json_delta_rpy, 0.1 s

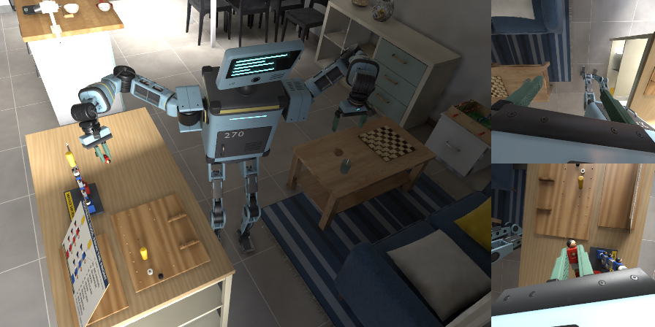R 170 -618 343, 31 21 -93, 55 -84 0, 17. L 333 367 513, 0 0 -100, 0 -100 0, 110. Base. Camera 1307 -389 1403, -67 23 -71, 25 97 8

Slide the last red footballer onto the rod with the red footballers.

{"right": {"position": {"x": -17.3, "y": -19.7, "z": 9.5}, "rotation": {"roll": -0.2, "pitch": -0.1, "yaw": -3.8}, "grip": 0.00}}
